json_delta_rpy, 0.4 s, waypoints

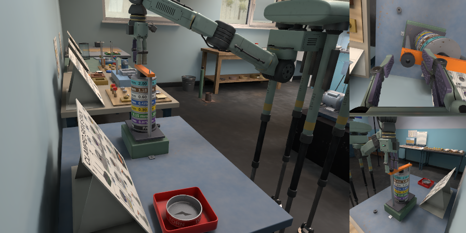R 858 -158 367, 1 0 -100, -20 98 0, 56. Base. Camera 1114 875 525, -36 -86 -37, -93 37 5

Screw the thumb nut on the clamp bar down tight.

{"arm": {"position": {"x": -0.1, "y": 0.5, "z": 0.1}, "rotation": {"roll": 0.0, "pitch": 0.2, "yaw": 52.5}, "grip": 0.20}}
